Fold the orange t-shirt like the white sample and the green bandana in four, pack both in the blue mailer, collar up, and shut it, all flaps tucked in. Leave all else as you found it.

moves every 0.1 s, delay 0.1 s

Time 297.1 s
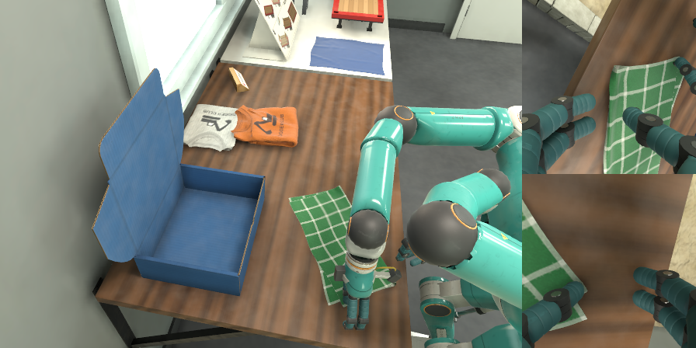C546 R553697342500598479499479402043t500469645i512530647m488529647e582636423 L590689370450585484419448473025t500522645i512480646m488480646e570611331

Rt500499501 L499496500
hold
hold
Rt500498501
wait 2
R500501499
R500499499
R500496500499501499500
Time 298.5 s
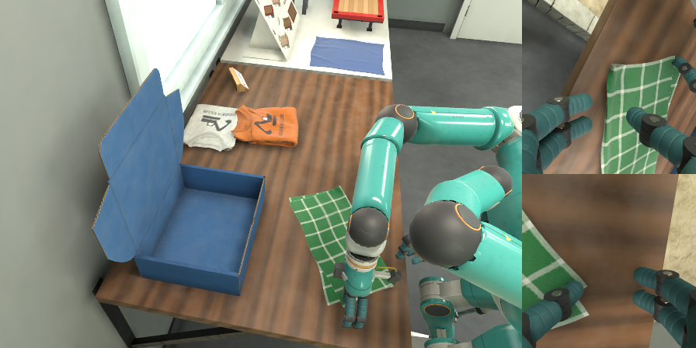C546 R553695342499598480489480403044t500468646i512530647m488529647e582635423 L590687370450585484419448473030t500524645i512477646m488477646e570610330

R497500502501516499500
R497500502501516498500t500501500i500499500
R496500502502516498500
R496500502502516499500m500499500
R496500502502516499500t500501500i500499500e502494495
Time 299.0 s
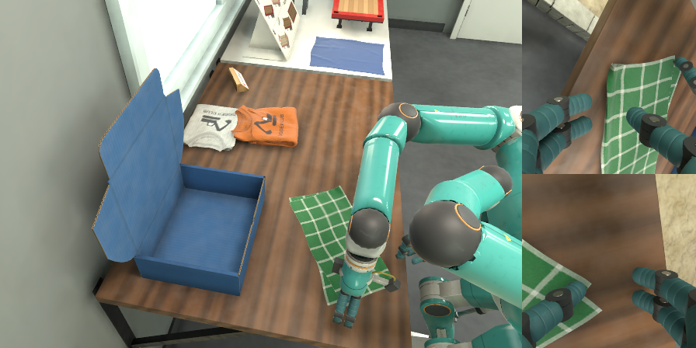C546 R551695343496599483460483410041t500471645i512529647m488528647e582633421 L590687370450585484419448473030t500524645i512477646m488477646e570610330

R496500503502516499500e502495497
R496500502502516499500t500504499i500497499m500497499e502497497
R496500503501516499500t500501500i500499500m500499500e501496496
R496500503501516498500t500504499i500497499m500497499
R497499503502516498500t500500501i500500501m500500501
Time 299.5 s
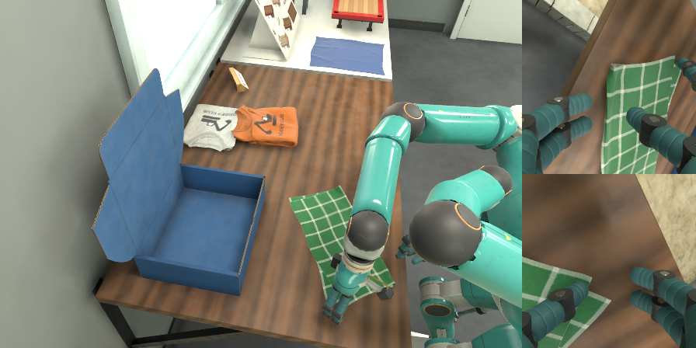C546 R549695345494599488435487425036t500473645i512527646m488526646e583630419 L590687370451585484419448473030t500524645i512477646m488477646e570610330

R498500502502516499500i500499500
R498500502502516499500
R499500502501516499500
R499500502501516499500m500499499
R499500503500516499500
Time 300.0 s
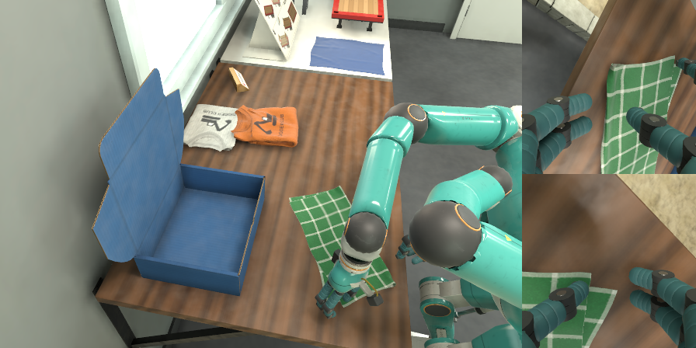C546 R548695346494600493413491451036t500473646i512526646m488526647e584629416 L590687370450585484419448473030t500524645i512477646m488477646e570610330

R500500503500516499500e501495499
R499500503501516499500
R499500502501515498500t500501499
R500501503500516498500
R500501503500516499500
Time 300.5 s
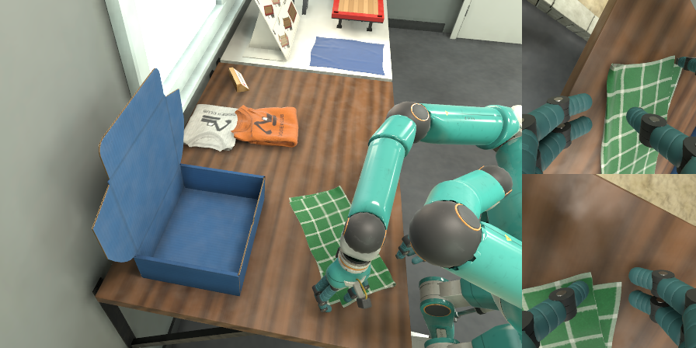C546 R547695348495600496403494476035t500473646i512526646m488525646e584628416 L590687370450585484419448473030t500524645i512477646m488477646e570610330

R499500503501516499500
R500500503501516499500
R500501504501516499500t500504500i500497500m500498500
R500501504500516499500t500499500i500500501m500501500e500497499
R500501504500516498500t500505499i500496499m500496499e501496499
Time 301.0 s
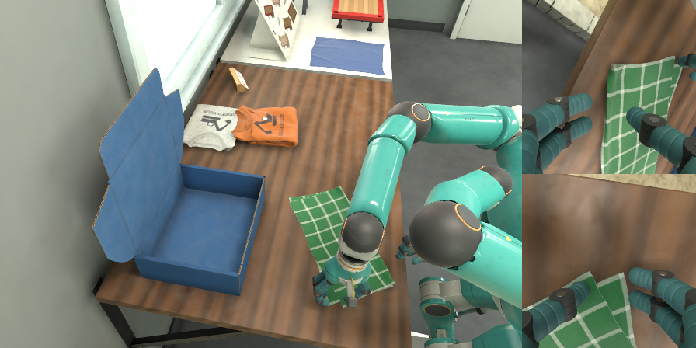C546 R547696349496600498400496506033t500475645i512525646m488525646e585628416 L590687370450585484419448473030t500524645i512477646m488477646e570610330

R500500504501516498500t500499500i500499500m500501500
R500500503501515499500m500500501
R500500503500513499500t500498501
R500501503500511499500i500501500
R500501502501509499500m500499500
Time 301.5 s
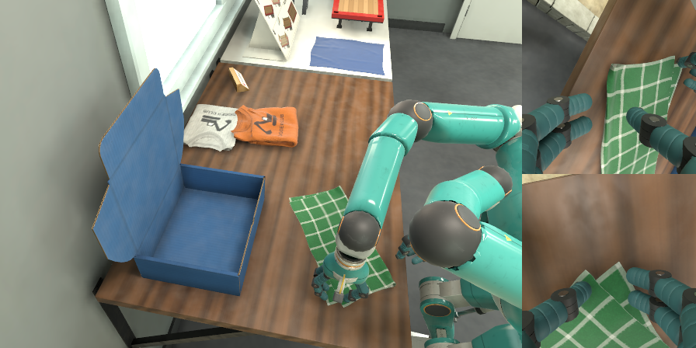C546 R547696351498600499406499534032t500475645i512524646m488525647e585627415 L590687370450585484419448473030t500524645i512477646m488477646e570610330

R501500501501506500500
R501500501500503500500
hold
R500500500500501500500
R500500500
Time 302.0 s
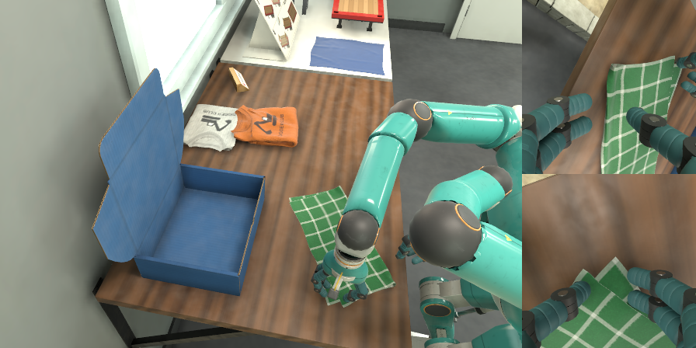C546 R547696352499600500410499543032t500475646i512524646m488524647e585627416 L590687370450585484419448473030t500524645i512477646m488477646e570610330

hold
R500500500500499500500i500499500
R500500499499497500500
R500500498499494501500i500501500
R501501498499492502500t500504499i500498500m500496499
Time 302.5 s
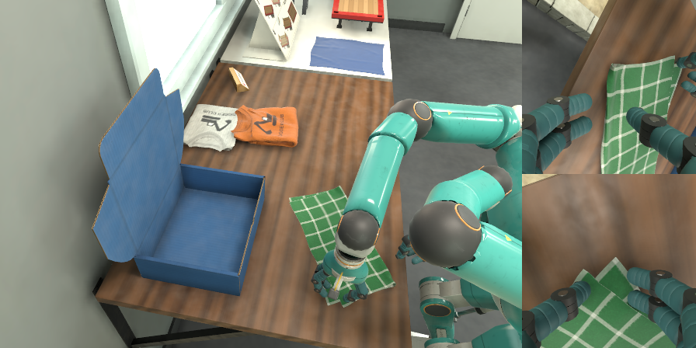C546 R547696352499600500409499542032t500475646i512524646m488524647e585627416 L590687370450585484419448473030t500524645i512477646m488477646e570610330

R501502497499491502500t500502500m500498500
R501502497498490502500t500505498i500496499m500496499
R501502498498490502500t500501500i500498500m500499500
R500502499498490502500t500504499i500498499m500497499
R500503499499491501500t500498501i500501501m500501501e500499502
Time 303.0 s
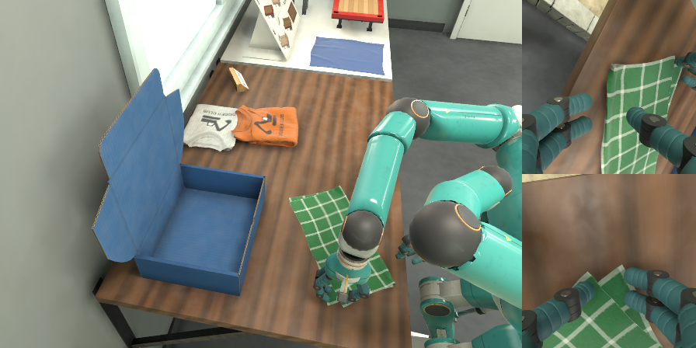C546 R548697351495600497403496526025t500479644i512521646m488521646e584627418 L590687370450585484419448473030t500524645i512477646m488477646e570610330

R500504500499494501500t500499501i500500501m500501501
R501504499499496501500t500498501
R500505500
R500505500
hold
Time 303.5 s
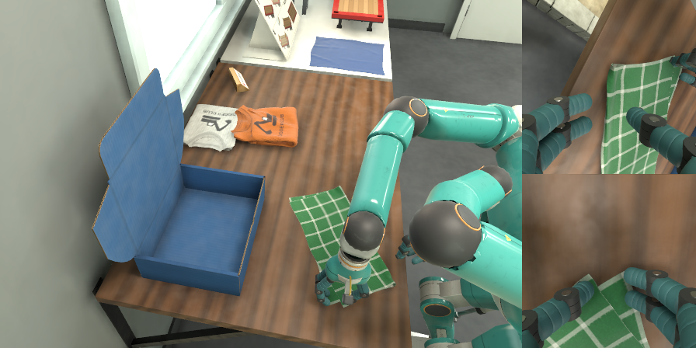C546 R548699350494600494401495516026t500478645i512521647m488522647e584627419 L590687370450585484419448473030t500524645i512477646m488477646e570610330

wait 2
R499503500501502500500t500501500i500497499m500497499
R498503500501504500500t500506498i500494498m500494498
R497503500500505500500t500512496i500489497m500489497
R497503500500506501500t500518493i500486495m500485495
R498502500500506501500t500518493i500486495m500485495
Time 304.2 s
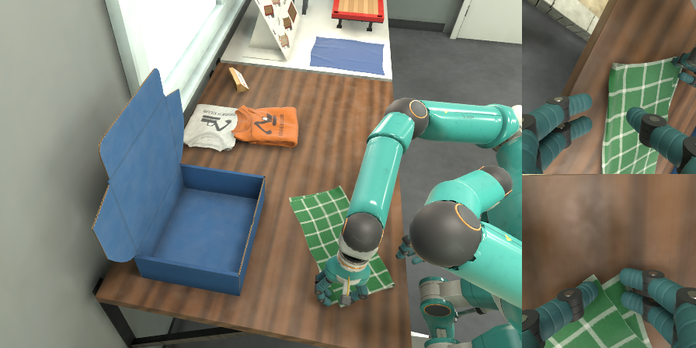C546 R547699350494600495402496520015t500484643i512516645m488517645e584628418 L590687370450585484419448473030t500524645i512477646m488477646e570610330

R499500499500505500500t500510496i500491497m500490497
R498499499500506500500t500487506i500510504m500510504
R498500499501507500500i500511505m500511505
R498500500501507501500t500488506
R498501500500507501500i500503501
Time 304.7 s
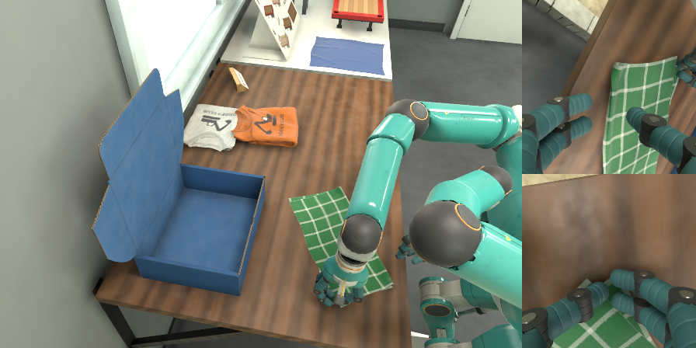C546 R546699350493600496405495531006t500488643i512512645m488511645e584628417 L590687370450585484419448473030t500524645i512477646m488477646e570610330

R498502499500507500500t500496502i500501500 L500500500
R498502499500508500500m500501501
R498502499500509500500t500502500i500497499m500497499
R498502499500509500500t500506498i500494498m500494498
R498502499500509500500t500511496i500490497m500491497
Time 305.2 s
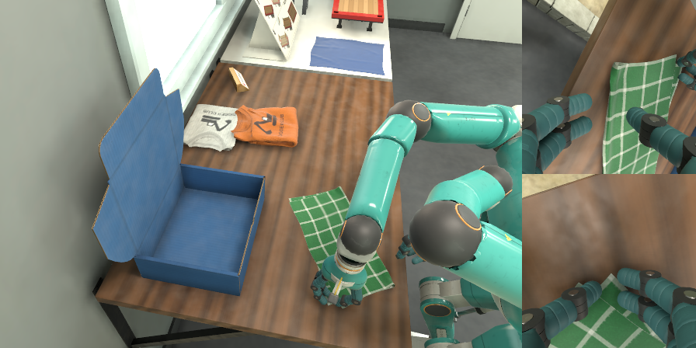C546 R545699350492600497411494545013t500485645i512515646m488515647e585627416 L590687370450585484419448473030t500524645i512477646m488477646e570610330

R498502499500509501500t500510496m500491497
R499501499500506501500t500494503i500504502m500505502e502496497
Rm500508503
R500500500m500510504
Rt500494502m500508502
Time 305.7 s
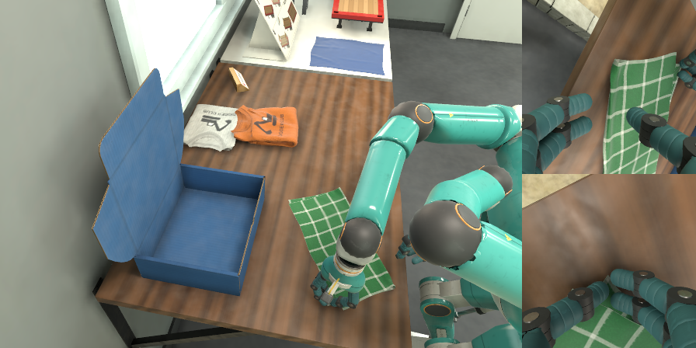C546 R544699349491600498417493555004t500490644i512511646m488511645e585627414 L590687370450585484419448473030t500524645i512477646m488477646e570610330

Rt500494502m500506502
Rt500494502
R500500500t500494502
hold
Rt500496501m500501500
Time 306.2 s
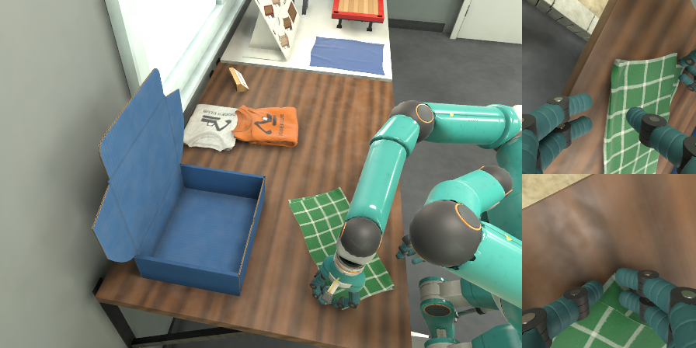C546 R544699350491600498417493555013t500485645i512514646m488517648e585626414 L590687370450585484419448473030t500524645i512477646m488477646e570610330

Rm500498499
Rt500497501
Rt500496501i500501500m500498499
R500499500 L500500500500501499500
R500497500i500501500 L499500500500501498500m500499500
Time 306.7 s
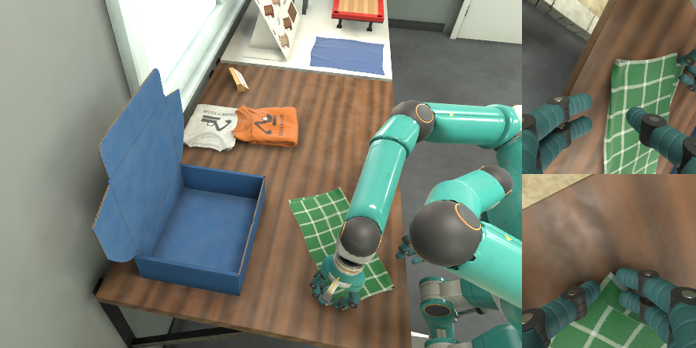C546 R544699350491600498417494555015t500483646i512514647m488516647e585626414 L590687370451585484419448473030t500524645i512477646m488477646e570610330

R500493500 L499499499500502497500
R500490500t500501500i500501500 L499499499500503496500t500501500i500499500
R500489500500499500500t500502499 L499499498500504495500m500499500
R500488500500498500500i500502500m500501500 L498498498500505495500
R499488501500494500500 L497498497500505495500i500499500
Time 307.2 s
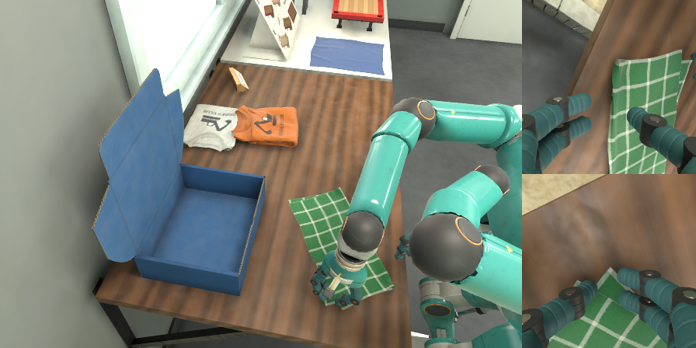C546 R544694350491600498416494554017t500482646i512516647m488516647e586624415 L589686369456589487413455479032t500525645i512476646m488476647e569612324

R499489502500489500500t500499500i500502500m500502500 L498498497499506496500t500501500i500499500m500499500
R498490504500487499500 L498498497499507497500
R498490506500486499500t500498500i500502500m500502500 L497497496500507497500t500501500i500499500m500499500
R497491508500485499500 L497497495500507496500t500501500i500499500m500499500
R496492509500485499500t500498500i500502500m500502500 L497497494499507496500t500501500i500499500m500499500
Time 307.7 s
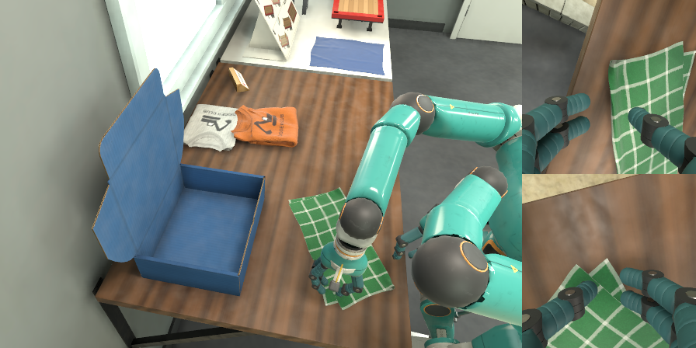C546 R544688352493600496406494535020t500481646i512518647m488518647e586623417 L588685368461592491409460489034t500526645i512475647m488475647e568613317

R496492511500485499500e500496510 L497497495499508496500t500501500i500499500m500499500
R496492512500486499500t500498500i500502500m500502500 L497497495499508496500t500501500i500499500m500499500
R497493513500486499500 L497497494500507496500i500499500m500499500
R497495513500485499500t500498500i500502500m500502500 L497497494500507497500t500501500i500499500m500499500
R497495514500485500500 L497497494499508497500i500499500m500499500
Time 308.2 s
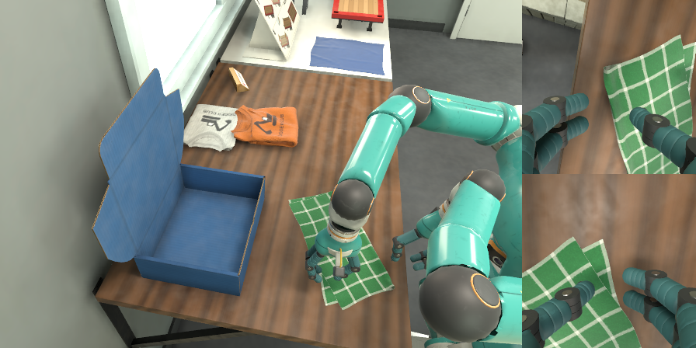C546 R542684359496600494400496505025t500478646i512521647m488521647e585622424 L586683364467594495406467504037t500527645i512474647m488474647e568615304

R498496514500485499500t500498500i500502500m500502500 L497498495499508496500t500501500i500499500m500499500
R499496514500486499500t500499500 L496498495500507496500t500501500i500499500m500499500
R499497514500486499500t500498500i500502500m500502500 L495497494500507496500t500502500i500498500m500498500
R500498513500485500500 L495497494499507496500
R502499513500485500500t500498500i500502500m500502500e500499513 L495498494499508497500
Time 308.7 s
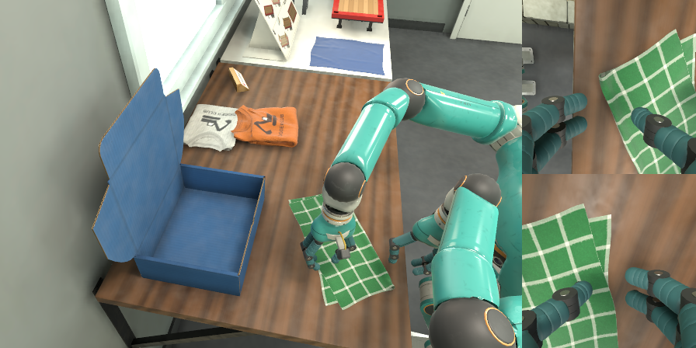C546 R541682365498600493402497480030t500476646i512523647m488523647e584623430 L585682361473596498405474516040t500529645i512472647m488472647e569617297

R503499515500485500500e501496515 L494498494499509497500t500501500i500499500m500499500e505502483
R504498516500486501500t500498500i500502500m500503500 L493498493500509497500t500501500i500499500m500499500e506503481
R506499517500486501500i500502500m500502500 L491498493500508497500t500501500i500499500m500499500e506504481
R507499518501485500500t500498500i500503500m500503500 L490498492499508497500t500502500i500498500m500498500
R507499520501485500500t500498500i500502500 L489498492499509497500
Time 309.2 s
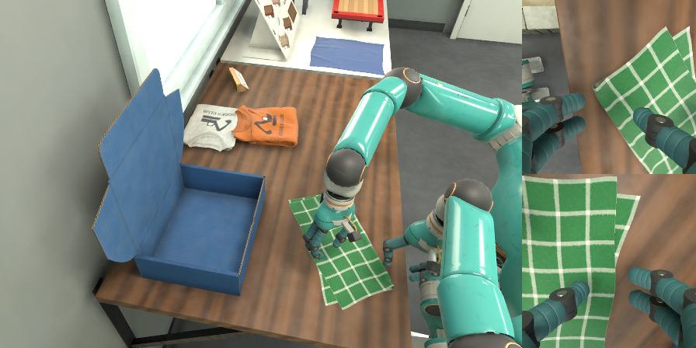C546 R544682375499600493413495452035t500473646i512526647m488526647e585622441 L580681357479598501408480533043t500531645i512471647m488471647e573619286

R507499520500486501500t500497500i500502500m500502500 L488498492500509497500t500502500i500498500m500498500
R508499520500486501500t500498500 L487499493500509497500
R509499519500485501500t500498500i500502500m500502500 L486499493500509498500i500498500m500498500
R509500519500485501500 L485499494500509498500t500501500
R509500519501485500500t500498500i500503500m500503500 L485498495500509497500t500502500
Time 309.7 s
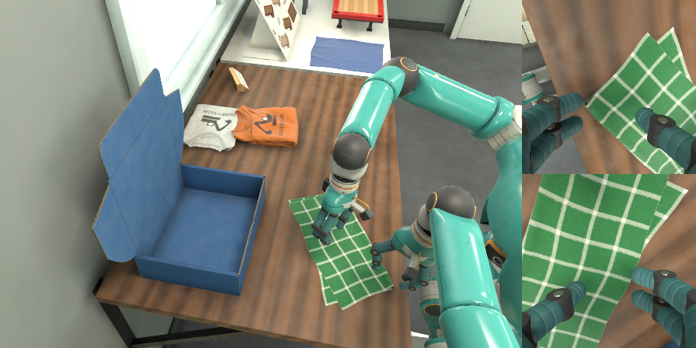C546 R548681384498600493427494431041t500470646i512528647m488528647e587622451 L574680354484599504413484547047t500533645i512468647m488468647e575622279

R509499517501485500500 L485498496499508497500i500499500m500499500
R509499515500486501500t500497500i500503500m500502500 L484499496499508497500t500502500i500498500m500498500
R509500514500486501500t500498500e506498515 L484500498500509497500
R509500512501485500500t500497500i500502500m500502500 L484500500500509497500t500502500i500498500m500498500
R509500510501485500500 L484500502499510498500
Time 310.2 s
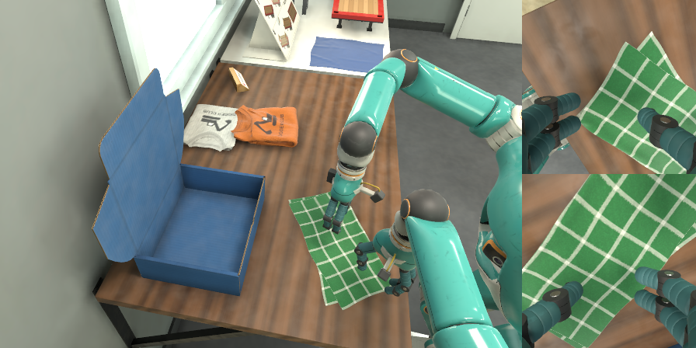C546 R553681393498600493449493414046t500468646i512531647m488531647e590622461 L566680352492599505421490561051t500535645i512467647m488467647e576625275

R509501508500485500500t500498500i500502500m500503500 L484501504499511499500t500502500i500498500m500498500
R510501507501486501500 L482501507499512499500
R512501505501486501500t500498500i500503500m500503500 L479501510499512499500t500502500i500498500m500498500e492501513
R514502505501485500500 L477502513499512499500
R514503505501485500500t500497500i500503500m500503500 L477503515500512499500t500502500i500498500m500498500
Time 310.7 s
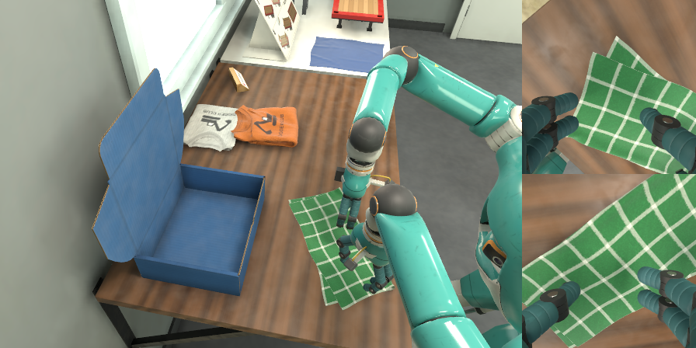C546 R558681397499600494475494403052t500465646i512534647m488534647e592623466 L556680355496600505436494576055t500537645i512465647m488465647e573627279

R514504503501486500500e504498507 L477504517500513498500
R513504502501486500500t500497500i500503500m500502500 L478504518499513499500t500502500i500497500m500497500
R512504502501485500500i500502500 L480505519499512499500i500498500m500498500
R510505502501485500500t500498500i500502500m500502500 L482506520499512499500t500502500i500498500m500498500
R507505500501487501500 L486506521499511499500
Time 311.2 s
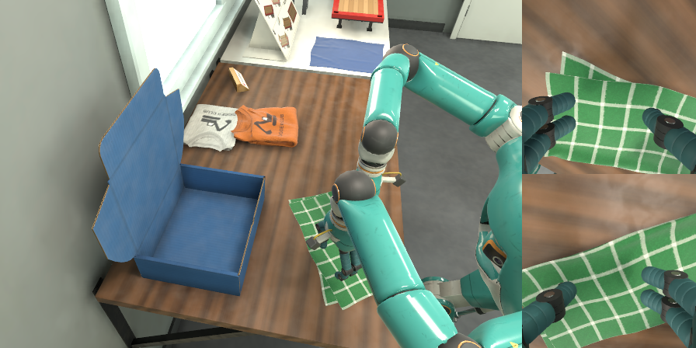C546 R566684399500600496502496400058t500462646i512537647m488537647e593623470 L544683365501600504455497589060t500539645i512462647m488462647e567630291

R505506498501489500500t500498500i500502500m500502500 L489507521499509500500
R503507495502491500500 L493509523499507501500i500499500m500499500
R501509493502493500500i500502500m500502500 L495510524499506501500
R500509492501494500500 L497510524499504501500
R500508493501495500500t500499500 L499510522499503501500t500501500i500499500m500499500
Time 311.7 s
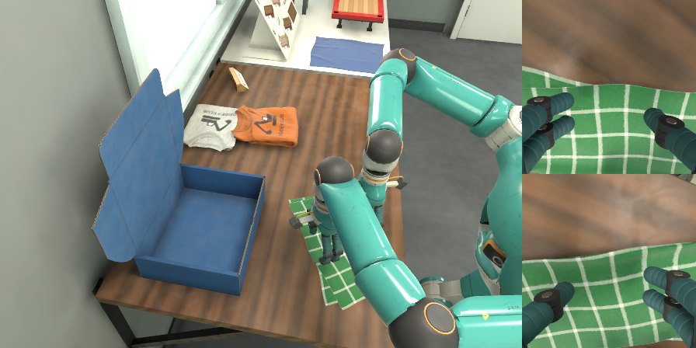C546 R567688396500600499521499402062t500460646i512539647m488539647e591626467 L539688378501600501470499595062t500540645i512461646m488461647e562634308

R500506493501496500500 L500508518499503501500
R499505494 L500507514
R499504496500498500500 L500505510500502500500
R500503497 L500504507
R500501498500499500500
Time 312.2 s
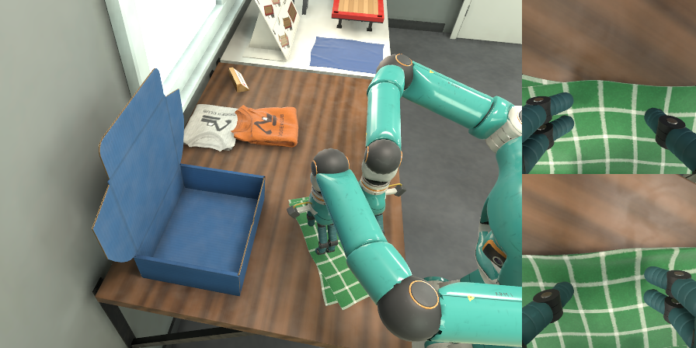C546 R567690393500600500526500403063t500459646i512539647m488539647e589627464 L539691385501600500474500596063t500541645i512460646m488460647e561635314

L500500501
hold
hold
R499503502 L500503500500499500500
R499506503500499500500 L500506499499499500500
R499508504500498500500 L500508498499498500500
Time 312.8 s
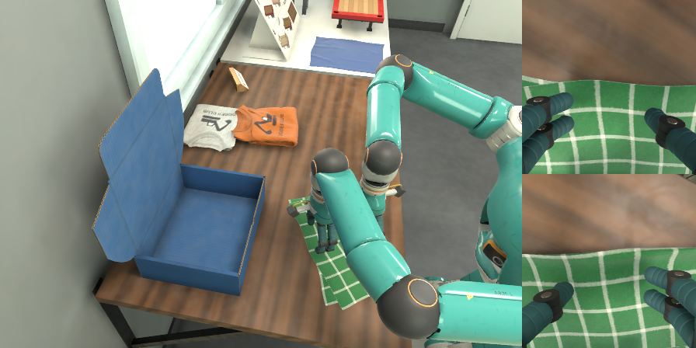C546 R567691393500600500526500404063t500459646i512539647m488539647e589628464 L539691386501600500473500596063t500541645i512460646m488460647e561636315

R498509504499498500500 L500509498499498500500
R498509503499498499500 L500509498499498500500
R499509502499498499500e500501500 L500510499499498499500
R500510501500498500500e500503502 L500510500
R500509500e499504500 L500510500500499500500
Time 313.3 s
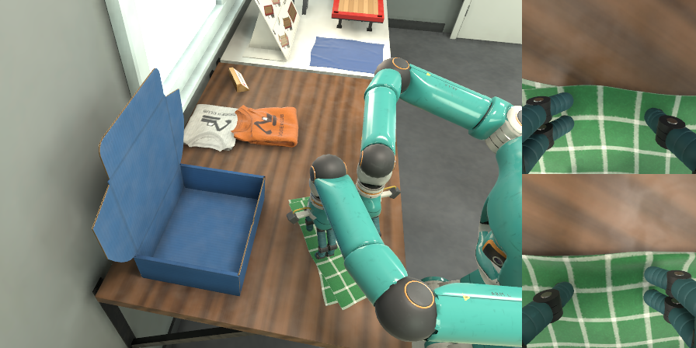C546 R566696395501600499530499405063t500459646i512539647m488539647e589630466 L539696385502600498470502595063t500541645i512460646m488460647e561638315

R500509500500499500500 L500508500
R500507500 L500507499
R500505500
L500504500
hold
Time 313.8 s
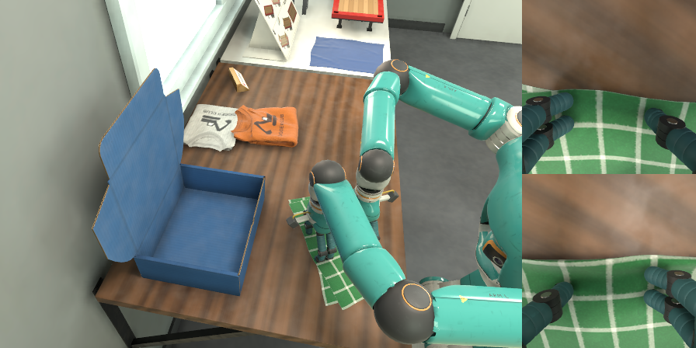C546 R566699395500600499531499405063t500459645i512539647m488539647e589632466 L539699385501600499469501595063t500541645i512460646m488460647e560640315

Rm500501500
Rm500500499
Rt500507499i500495499m500495499 L500504499t500493500i500505500m500505500
R500504500t500513498i500490499m500490499 Lt500486498i500510499m500510499
Rt500518497i500486498m500487499 Lt500481497i500514498m500514498
Rt500513498 Lt500486498i500512499
Ri500493500 L500504500t500493499m500507499
Rt500499501i500500501m500499501 Lt500501501i500501501m500501501
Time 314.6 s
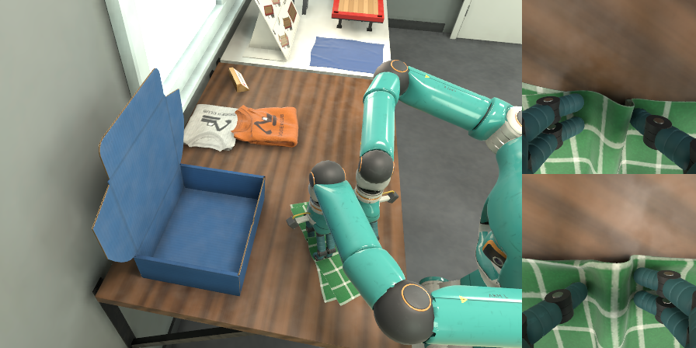C546 R566699395500600499532499405035t500475643i512527645m488528645e589632466 L539700385501600499469502595034t500524643i512473645m488473645e560640315

Rt500492502i500506501m500505501 Lt500509502i500494501m500494501
Rt500488502i500509501m500509501 Lt500513503i500491502m500491502
Rt500488502i500509501m500509501 Lt500514503i500490502m500490502
Rt500489502i500508501m500508501 Lt500513502i500491502m500492501
Rt500491502i500506501m500506501 Lt500511501i500493501m500494500
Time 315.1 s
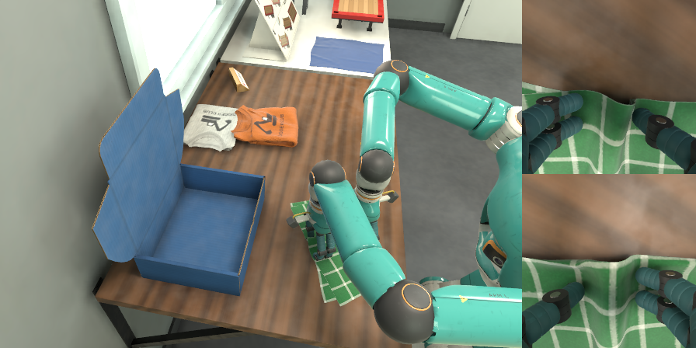C546 R566699395500600499532499405048t500468644i512533646m488533646e589632466 L539699385501600499469501595047t500531645i512468646m488467646e560640315

Rt500492501i500505501m500505501 Lm500495500
Rt500497501i500502501m500502501 Lt500502500i500498500m500499500
Rt500509499i500493499m500493499 Lt500490499i500507499m500508499
Rt500522495i500484497m500484497 Lt500477495i500517497m500518497
Rt500533490i500475494m500475494 Lt500466489i500526494m500526494
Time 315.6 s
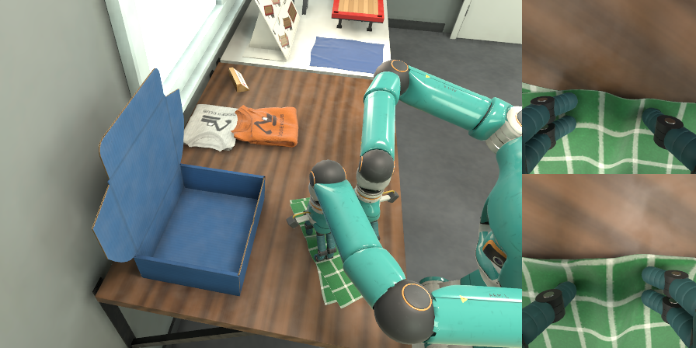C546 R566699395500600499532499405057t500463645i512537647m488537647e589632466 L539699385501600499469501595057t500538645i512465646m488464646e560640315

Rt500528490i500477494m500478494 Lt500471490i500523494m500523494
Rt500515496i500485497m500486497 Lt500485496i500515497m500515497
Rt500501503i500495501m500495501 Lt500499503i500505501m500505501
Rt500495505i500501503m500501503 Lt500504505i500500502m500500502
Rt500491505i500506503m500505503 Lt500508505i500495503m500495503
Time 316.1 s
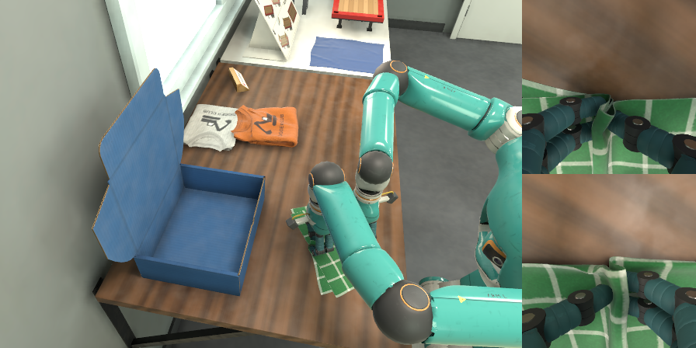C546 R566700395500600499532499405000t500494638i512511642m488511642e589632466 L539701385501600498469502595000t500506638i512490642m488490642e560640315

Rt500484505i500513503m500512503 Lt500516506i500487504m500487504
Rt500480504i500517503m500517503 Lt500521505i500482504m500482504
Rt500482503i500516503m500516503 Lt500520504i500482503m500483503
Rt500485502i500513502m500513502 Lt500517502i500485502m500486501
Rt500488502i500510502m500510502 Lt500513502i500489502m500489501
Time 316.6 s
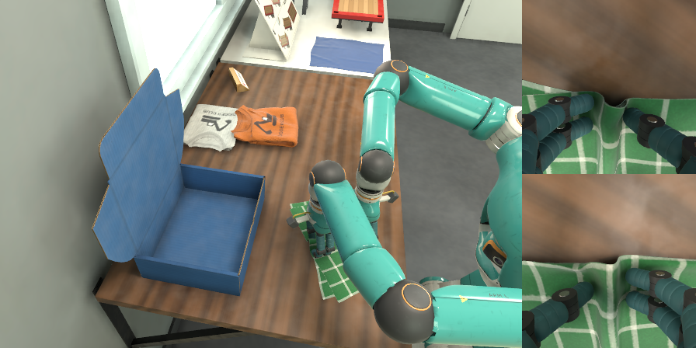C546 R566699395500600499532499405032t500475644i512525646m488525646e589632466 L539700385501600499469502595031t500524644i512476646m488476646e560640315

Lt500510501i500492501
Rt500500501i500501501m500501501 Lt500505501i500496501m500497501
Rt500512497i500491498m500491498 L500505499499500499500t500488497i500509498m500510498
Rt500526492i500480495m500480495 Lt500473492i500520495m500521495
Rt500535484i500472490m500471490 Lt500463485i500528491m500529491
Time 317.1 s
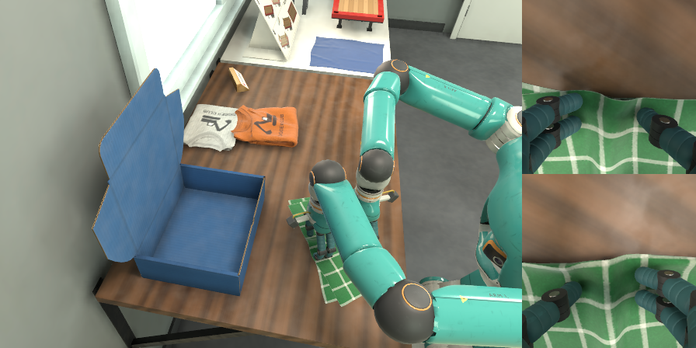C546 R566699395500600498531498405044t500469645i512530647m488530647e589632466 L539699385501600499469502595047t500533645i512469646m488468647e560640315

R500502501500500500500t500529487i500475491m500475491 Lt500471487i500524492m500524492
Rt500515494i500484495m500484495 Lt500484494i500516495m500516495
Rt500506500i500492499m500491499 Lt500493499i500510498m500509498
Rt500501503i500497501m500496501 L499500500t500499502i500505500m500504500
R500501500t500492506i500504503m500503503 Lt500508506i500497503m500497503
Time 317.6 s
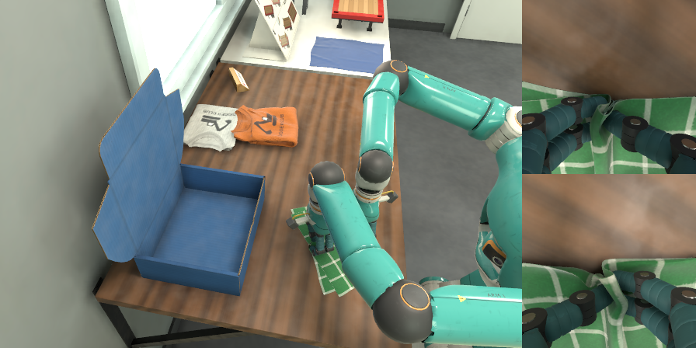C546 R566700395500600498531498405000t500495638i512508642m488509643e589632466 L540700385502600498469502595000t500504638i512491642m488491642e560640315

R500501500499500499500t500486507i500510504m500509504 L499501500499500500500t500514507i500491504m500492504
Ri500508504m500508504 Lt500511506i500493504m500494504
R500502500t500491504i500508503m500509503 L500503500t500509504i500493503m500493503
Ri500504502m500504502 Lt500504503i500498502m500498502
Rt500504499i500496499m500496499 Lt500497499i500503499m500504499
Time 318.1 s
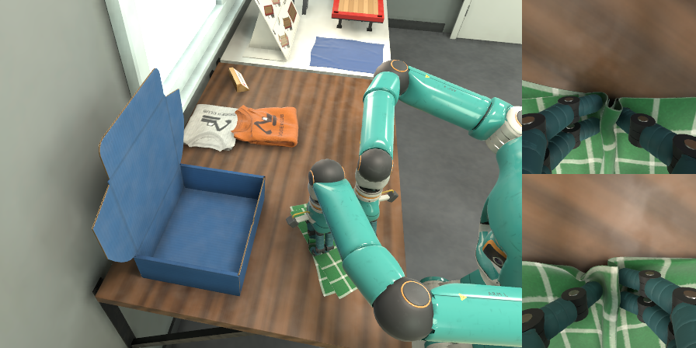C546 R566699395501600497531497405013t500485644i512516646m488515646e589632466 L539700385502600497469503595011t500514644i512486646m488486646e560640316

R500505501t500513495i500489496m500488496 Lt500488495i500510497m500511496
Rt500523488i500480491m500480491 L500506499t500478489i500518493m500518492
Rt500526484i500478489m500478489 Lt500476486i500520491m500520490
Rt500522486i500481491m500481491 Lt500478486i500519491m500519491
R500503501 L499504500499500499500t500477486
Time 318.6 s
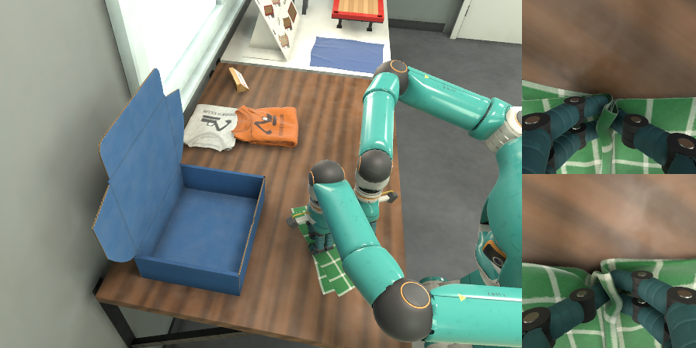C546 R566700395501600497531497405000t500494641i512507643m488507643e589633467 L539700385502600497469503595000t500506641i512492643m488493644e560640316

Rm500481491 Lm500519491
Rt500522487 Li500519491
Lm500519490
Li500520491
Rt500522486
Ri500482491m500480490
Lt500477485
hold
Lm500520490
R501502500 L499503500
R501500500 L499501500500499500500
R501496500 L499497500i500520490
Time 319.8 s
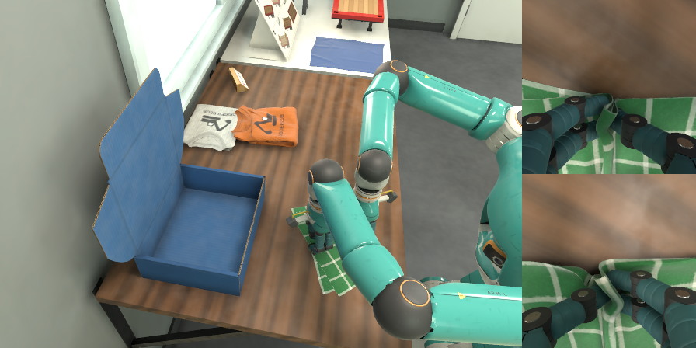C546 R566700395501600497531497405000t500494641i512506644m488507644e589633466 L540700385502600496469504595000t500506641i512492644m488493644e560640317

R501491500 L499492500e501492500
R501485499500499500500 L498486500
R501481499 L498481500501499501500
R501480499500497500500 L499479499501497501500
R502480500500495500500 L499479499501495500500
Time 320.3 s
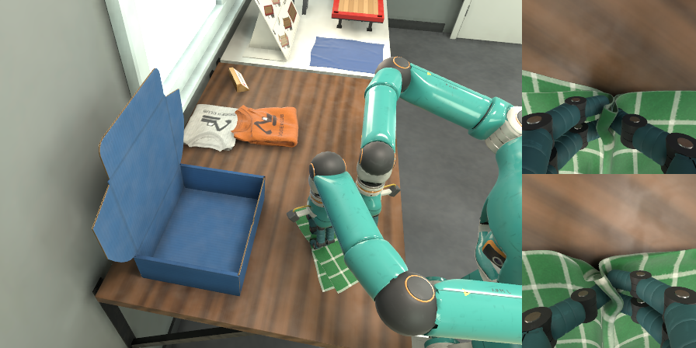C546 R566692395501600497534497406000t500494641i512506644m488507644e590629466 L540693385502600497467503594000t500506641i512492644m488494644e561635316

R503480500501493500500t500523486 L501480497501492500500
R503480501501491500500e503487498 L504480494500490500500
R504480501500489500500 L506480492500490501500
R505480501500489500500i500481490 L508480490500489500500
R506482501500489500500m500479489 L510481489500489500500
